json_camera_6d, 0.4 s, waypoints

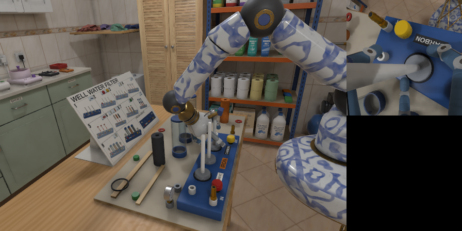R 157 85 832, 61 51 61, -34 86 -38, 75, tips 0 -47 146, 41 24 147, -36 22 146. Base. Camera 1308, -4 -91 -41
{"arm": {"position": [0.157, 0.085, 0.832], "rotation": [0.713, -0.024, -0.701, -0.340, 0.862, -0.376], "gripper": 0.075, "thumb": [0.000, -0.047, 0.146], "index": [0.041, 0.024, 0.147], "middle": [-0.036, 0.022, 0.146]}, "base": [0.000, 0.000, 0.000]}

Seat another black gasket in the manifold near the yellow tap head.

{"arm": {"position": [0.156, 0.064, 0.823], "rotation": [0.713, -0.026, -0.701, -0.339, 0.862, -0.377], "gripper": 0.083, "thumb": [0.000, -0.047, 0.146], "index": [0.041, 0.024, 0.147], "middle": [-0.047, 0.029, 0.147]}, "base": [0.000, 0.000, 0.000]}
